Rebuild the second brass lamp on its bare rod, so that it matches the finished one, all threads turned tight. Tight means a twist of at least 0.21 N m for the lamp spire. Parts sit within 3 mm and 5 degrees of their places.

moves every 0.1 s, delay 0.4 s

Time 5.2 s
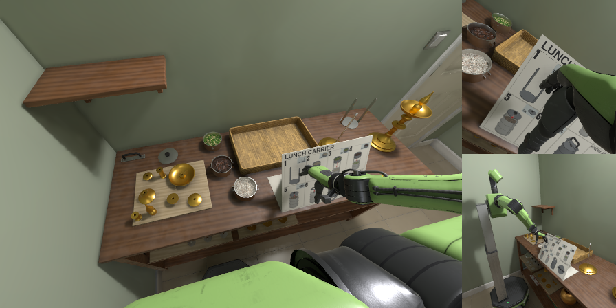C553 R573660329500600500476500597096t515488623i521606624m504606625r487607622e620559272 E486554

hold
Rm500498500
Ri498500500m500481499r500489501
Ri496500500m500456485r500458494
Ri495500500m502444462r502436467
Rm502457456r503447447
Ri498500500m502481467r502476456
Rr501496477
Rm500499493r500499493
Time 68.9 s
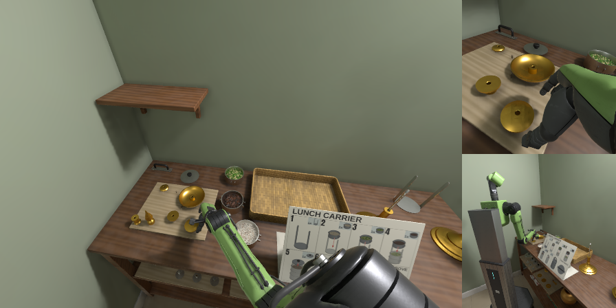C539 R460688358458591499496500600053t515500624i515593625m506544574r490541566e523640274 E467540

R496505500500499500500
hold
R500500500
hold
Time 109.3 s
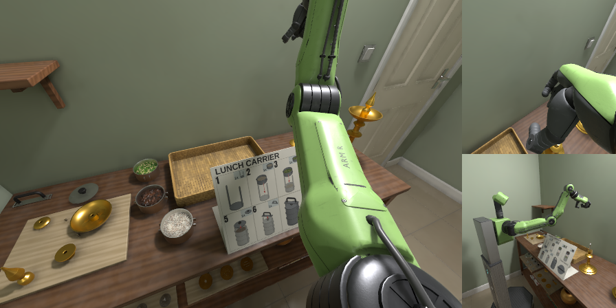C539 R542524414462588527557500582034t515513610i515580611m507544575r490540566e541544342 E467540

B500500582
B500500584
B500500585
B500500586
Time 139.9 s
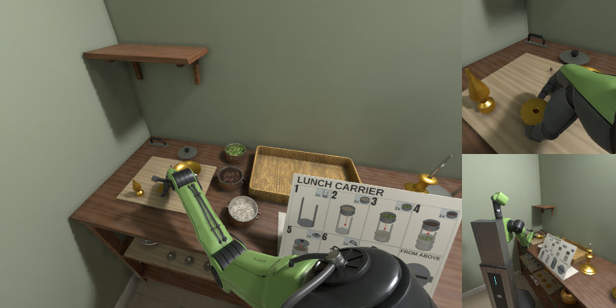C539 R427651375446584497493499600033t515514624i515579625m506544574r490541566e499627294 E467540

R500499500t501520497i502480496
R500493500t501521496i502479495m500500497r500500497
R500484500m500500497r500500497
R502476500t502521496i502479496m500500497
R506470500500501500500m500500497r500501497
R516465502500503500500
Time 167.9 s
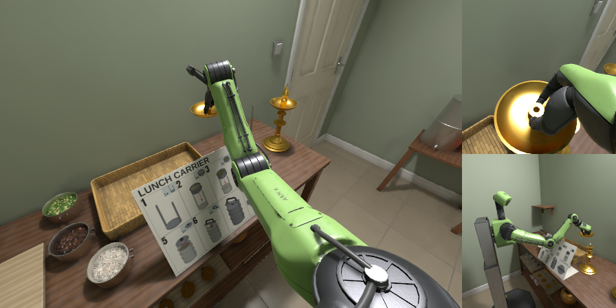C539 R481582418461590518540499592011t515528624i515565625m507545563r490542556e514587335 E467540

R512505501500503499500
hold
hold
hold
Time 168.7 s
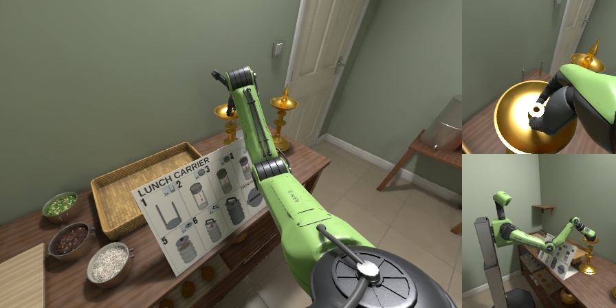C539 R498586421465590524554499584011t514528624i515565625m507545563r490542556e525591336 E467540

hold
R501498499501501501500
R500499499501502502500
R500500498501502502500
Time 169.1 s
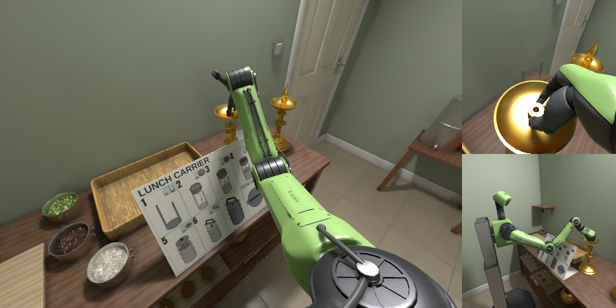C539 R498586421465590524554499584012t515528624i515565625m507545563r490543556e525591336 E467540

R500500498501502502500
R500501498
R500501498501501501500
R500503498
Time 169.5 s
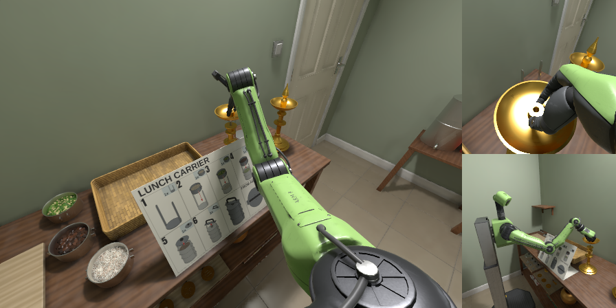C539 R498587421464590525556499583012t515528624i515565625m507545563r490543556e525591335 E467540

R500504499
R500506499
R500509499
R500511498500501500500
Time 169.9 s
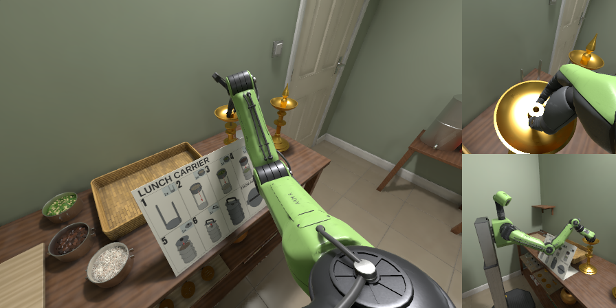C539 R498589421463589527558499582012t515528624i515565625m507545563r490543556e526594334 E467540

R500512498
R500510499
R500507499
hold
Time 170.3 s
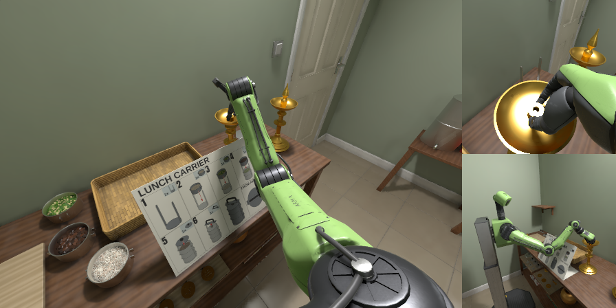C539 R498594421463589527558499581012t516528624i515565625m507545563r490543556e527596333 E467540

hold
hold
R499499499t501516495i502485495
Rt501506499i501495499
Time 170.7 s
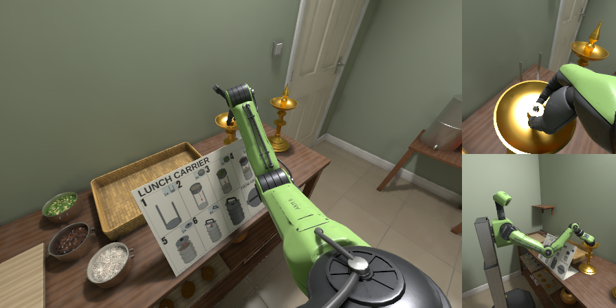C539 R498598421463589528559499581012t516528624i515565625m507545563r490543556e527598332 E467540

Rt500499500i500501500
R500499499t500498500i500502500
Rt500497500i500503500
Rt500496500i500503500
Rt500494500i500506500m500499505r500498504
Ri500504500m500498507r500499505
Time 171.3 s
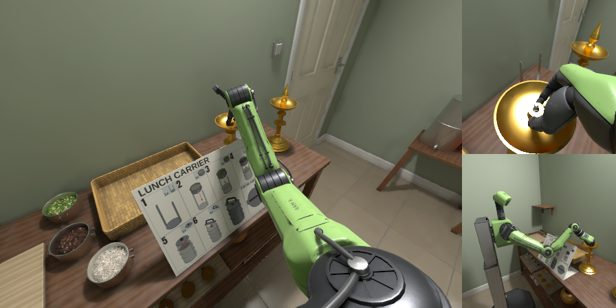C539 R498597421463589528559499581014t515526624i515567625m507545563r490543556e527598332 E467540

Rm500498508r500499505
Rm500500506r500499506
Rm500501504
Rr500499504
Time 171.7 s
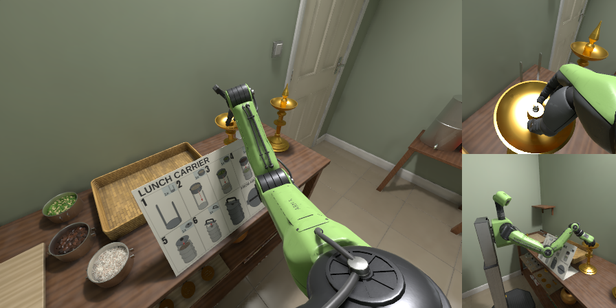C539 R498597421463589528559499581022t515521624i515572625m507543567r490542559e527598332 E467540

hold
Rm499500501
hold
hold
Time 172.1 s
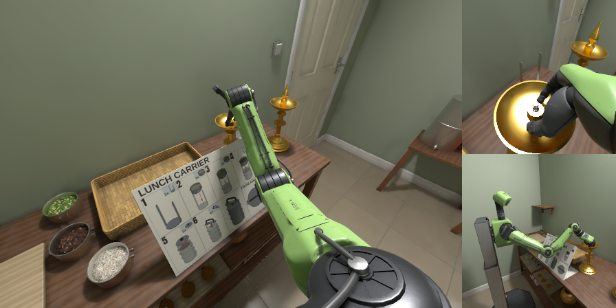C539 R498597421463589528559499581023t515520624i515573625m507543573r490541565e527598332 E467540

hold
R500500500
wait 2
R501490499t500495500i500505500
R501480498
R496472493502499501500
R488472487503497501500
R476479479503495502500
R467490472503493503500
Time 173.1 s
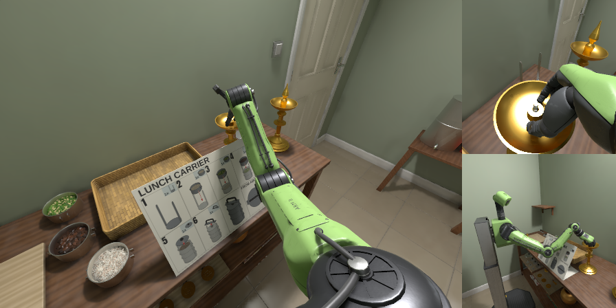C539 R499595421463589528559499581026t515518624i515575625m506543574r490541565e527596333 E467540

R462501468502491503500
R460507467501491503500
R460512467501490504500
R461514466501490504500
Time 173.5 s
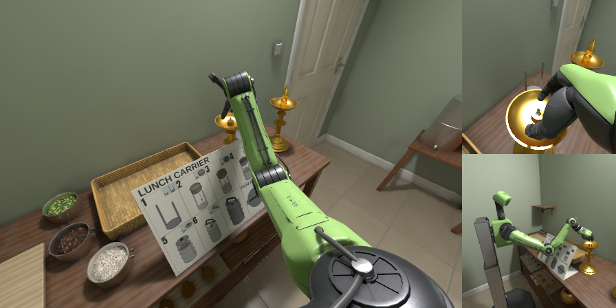C539 R493585416460587529555497583030t515515624i515578625m506543574r490541566e524596333 E467540

R461515466500489504500
R462516466500489503500
R463515467500489503500
R467513469500489504500
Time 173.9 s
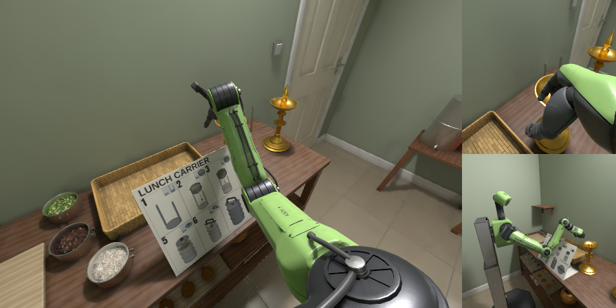C539 R475588400451583525542497591030t515515624i515578625m506543574r490541566e515607325 E467540

R474510476500492503500
R482507483500494502500
R491504491
R496501497500499501500
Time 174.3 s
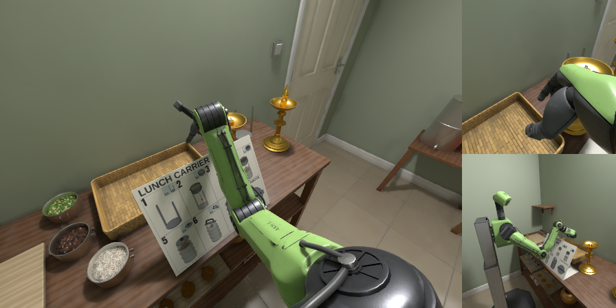C539 R459595385443581517527499596030t515515624i515578625m506543574r490541566e507616315 E467540

R499500500
hold
R500500500
hold
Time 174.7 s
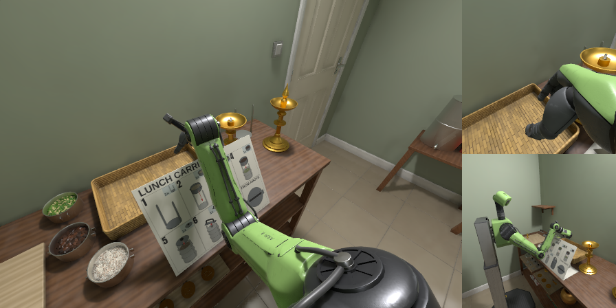C539 R453597379440579513520499598030t515515624i515578625m506543574r490541566e505618311 E467540

B500500502
B500500508
B500500518
B500500529
R498500500 B500500539
B500500548
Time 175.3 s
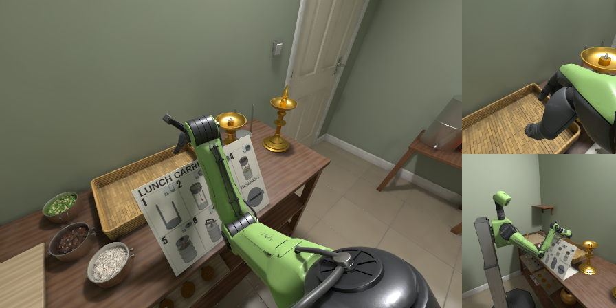C539 R453597379440579513520499598030t515515624i515578625m506543574r490541566e504618311 E467540

B500500555
B500500562
R499500499 B500500567
B500500573
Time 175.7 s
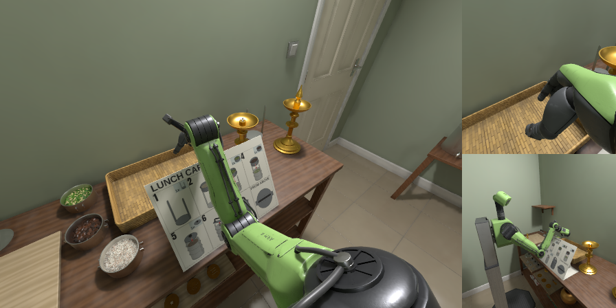C539 R453597379440579513520499598030t515515624i515578625m506543574r490541566e504618311 E467540

B500500577
B500500580
B500500581
B500500582
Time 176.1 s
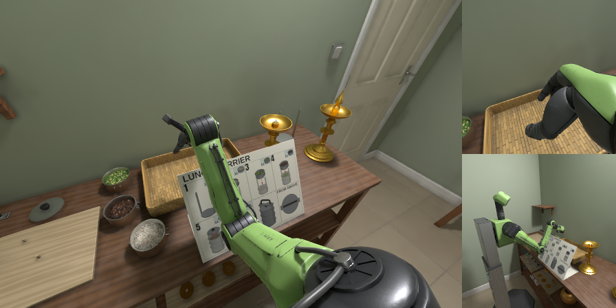C539 R452597379440579513520499598030t515515624i515578625m506543574r490541566e502618311 E467540

B500500580
B500500578
B500500575
B500500570
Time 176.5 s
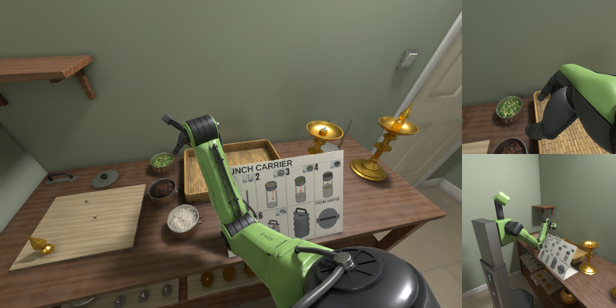C539 R452597379440579513520499598030t515515624i515578625m506543574r490541566e502618311 E467540

B500500564
B500500557
B500500549
R501499500 B500500540
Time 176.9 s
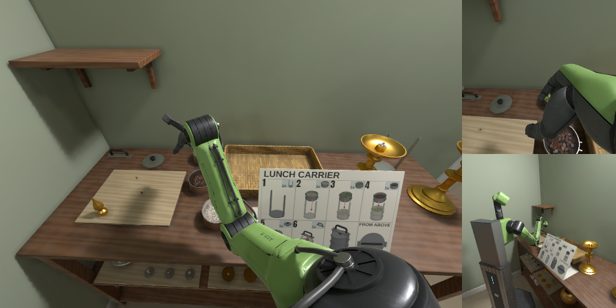C539 R452597379440579513520499598030t515515624i515578625m506543574r490541566e502618311 E467540

B500500531
B500500522
B500500513
R501500500
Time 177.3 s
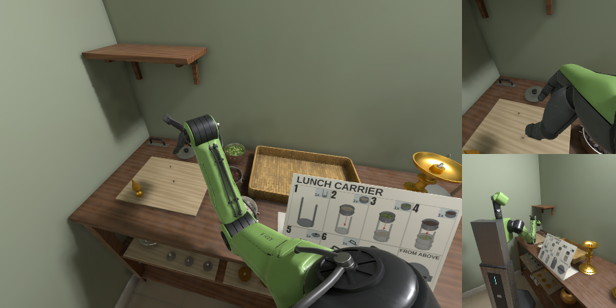C539 R453597379440579513520499598030t515515624i515578625m506543574r490541566e503618311 E467540

hold
hold
hold
hold
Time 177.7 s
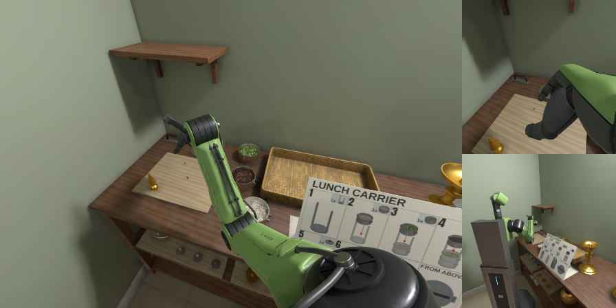C539 R453597379440579513520499598030t515515624i515578625m506543574r490541566e505618311 E467540

R495508501500499500500
R489518502500497500500
R483529502500496500500
R479537503500495500500
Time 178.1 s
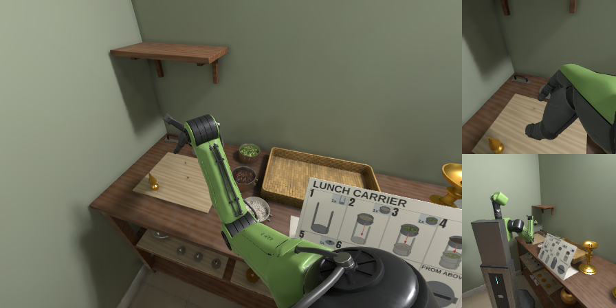C539 R453597379440579513520499598030t515515624i515578625m506543574r490541566e505618311 E467540

R476542503500495500500
R475543503500495500500
R475545502500495500500
R476544501500495500500
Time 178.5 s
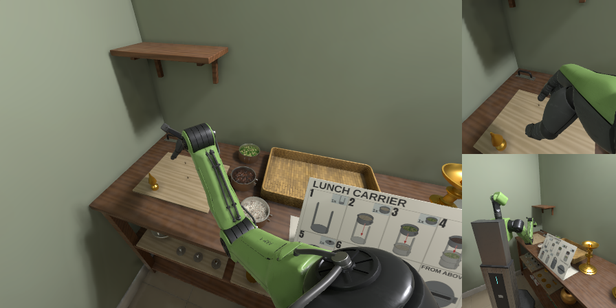C539 R446609380440579509514499599030t515515624i515578625m506543574r490541566e504622306 E467540

R477542500500495500500
R479538500501496501500
R484530500501497501500
R490520500
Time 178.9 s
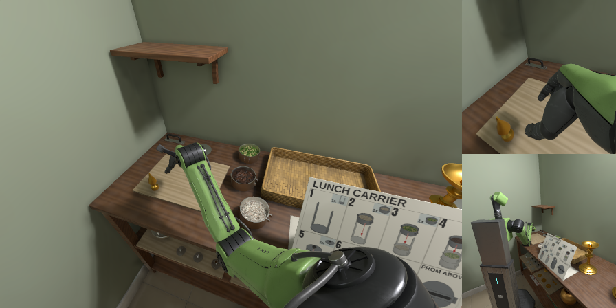C539 R437625381439579505507500600030t515515624i515578625m506543574r490541566e502624301 E467540

R495510500
hold
hold
hold
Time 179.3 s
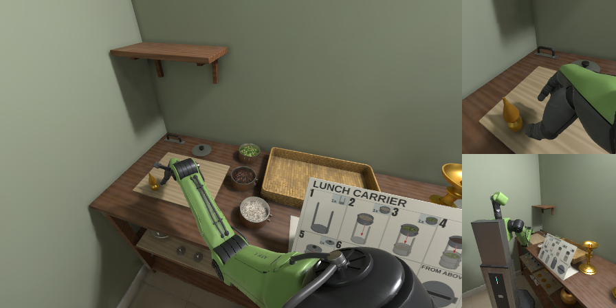C539 R429640380439579502502499600030t515515624i515578625m506543574r490541566e499625297 E467540

R495505501500499500500
R488512501500498500500
R481517500500497500500
R479519500500497500500
R482517500500497500500
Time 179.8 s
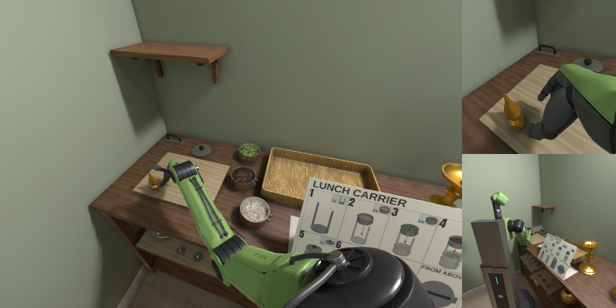C539 R428642381438579502502499600030t515515624i515578625m506543574r490541566e498625297 E467540

R486515499500498500500
R490511499500498500500
R493509499
R496505500
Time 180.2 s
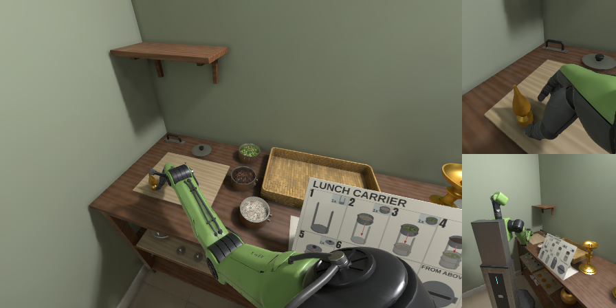C539 R420650380439579499497499600030t515515624i515578625m506543574r490541566e494622298 E467540

hold
hold
hold
hold
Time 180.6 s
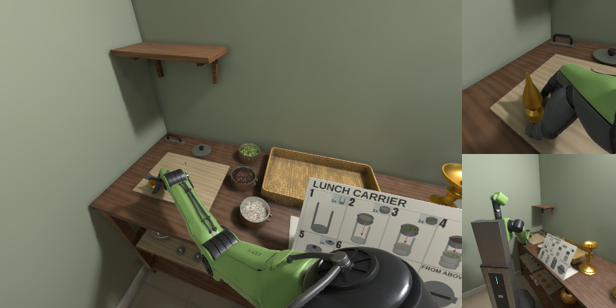C539 R416654380439579497495499600030t515515624i515578625m506543574r490541566e492621298 E467540

hold
R499500500
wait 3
Rt500507500i500495500
hold
Ri500495500
Rt500504500i500495500
Rt500504500i500495500
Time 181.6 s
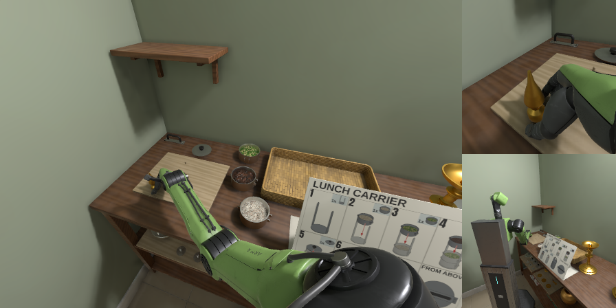C539 R415654380439579498495499600029t515516624i515577625m506543574r490541566e492621299 E467540

Ri500495500
Rt500504500i500495500
Rt500499500i500495500
Rt500501500i500499500
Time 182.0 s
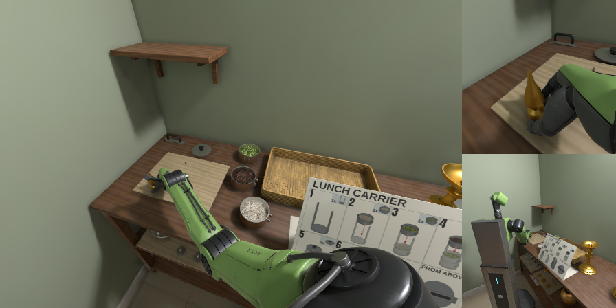C539 R415654380439579498495499600020t515522624i515572625m506543574r490541566e492621298 E467540

Rt500510498i501491498m500500499r500500499
Rt501519495i502483495m501500497r500500497
Rt502524492i503478492
R500496500t502523493m500500497r500500497
R500488500t502523493i503477492m500500497r500500497
R501479500t502520494i503480493m500500497
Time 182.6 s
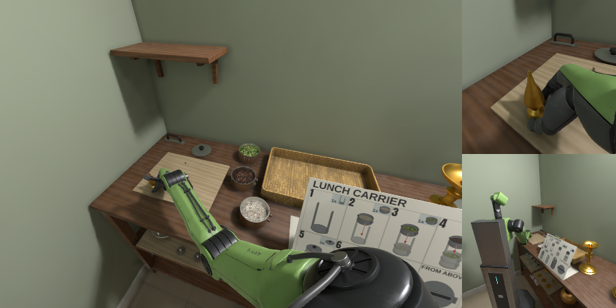C539 R415654380439579497495499600015t515525624i516567626m506543573r490541564e492621299 E467540

R503471500t503523493i503478493m500500497r500500497
R511466498m500500497r500501497
R522460496500502500500m500500497
R530458493500504500500m500500497r500501498
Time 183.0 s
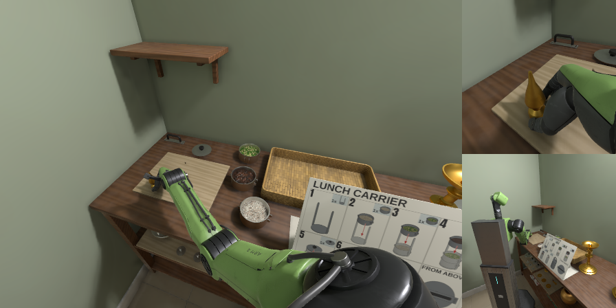C539 R416650380439579497495499600014t515526624i515567625m507543569r490541561e492621298 E467540

R534458492500504500500
R535459490500505500500m500501498r500501498
R535460489500505500500
R535461488500506500500
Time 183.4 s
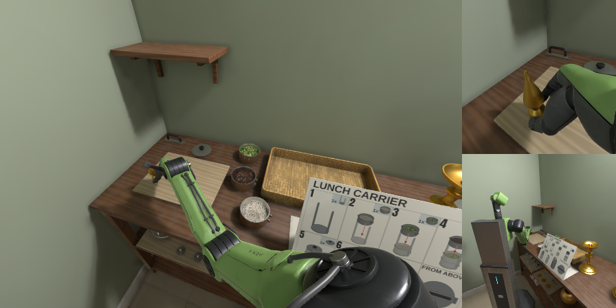C539 R422636379439579499497499600014t514526624i515567625m507543566r490542558e494622298 E467540

R536461488500506500500
R535462488499507500500
R535464489499507499500
R529470490500506499500
